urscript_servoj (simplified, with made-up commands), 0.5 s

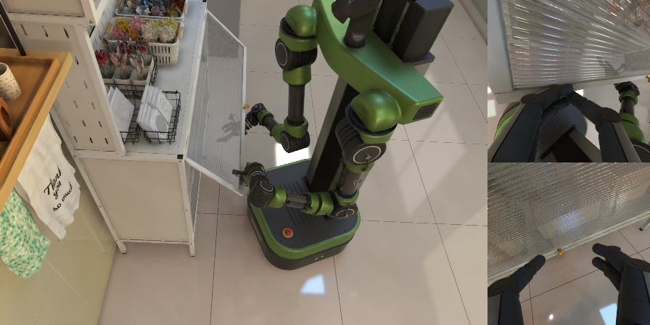R joints 87 -24 96 -118 89 -166, 274 -453 354, 62 -42 -66, -62 -78 -10, 71, tips 0 -44 145, 12 43 147, -12 43 147. L joints -12 -13 130 76 -100 98, 330 -19 600, 6 -59 -81, -44 -74 51, 0, tips 0 5 144, 12 -2 146, -12 -5 146. Torso joints 252. Camera 696 745 1798, -26 -55 -80, -93 35 6
right: servoj([1.5194, -0.4234, 1.6772, -2.0522, 1.5595, -2.9021])
right: rq_move(112)
right: set_thumb([0.000, -0.044, 0.145])
right: set_index([0.012, 0.043, 0.147])
right: set_middle([-0.012, 0.043, 0.147])
left: servoj([-0.2058, -0.2272, 2.2767, 1.3253, -1.7453, 1.7029])
left: rq_move(255)
left: set_thumb([0.000, 0.005, 0.144])
left: set_index([0.012, -0.002, 0.146])
left: set_middle([-0.012, -0.005, 0.146])
set_torso([0.252])

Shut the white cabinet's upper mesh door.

right: rq_move(111)
right: set_thumb([0.000, -0.045, 0.145])
right: set_index([0.012, 0.044, 0.147])
right: set_middle([-0.012, 0.044, 0.147])
left: servoj([-0.2929, -0.1503, 1.9690, 1.1968, -1.4523, 1.2864])
left: set_thumb([0.000, 0.002, 0.144])
left: set_index([0.012, -0.003, 0.146])
left: set_middle([-0.012, -0.005, 0.145])
